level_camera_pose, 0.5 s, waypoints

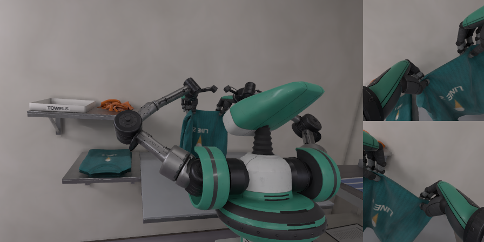R 224 143 1076, -26 92 30, -26 -37 89, 3, tips 13 43 123, 25 58 126, 4 63 127, -12 57 120, -28 54 109. L 72 145 1039, 11 91 40, 12 39 -91, 0, tips 23 -46 122, 15 -60 126, 4 -53 124, -12 -49 122, -28 -52 109. Base. Camera 1354, 2 19 98, 100 -9 0
R556536519474592530474463589003t500500500i500500500m500500500r500500500l500500500 L518536510511591540512539409000t500500500i500500500m500500500r500500500l500500500 B500500500

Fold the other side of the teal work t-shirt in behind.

R556536519474592530474463589000t506528486i496481492m500487494r501500500 L518536510512591540512539409000t497476486i504523491m501507496l500499500 B502428498
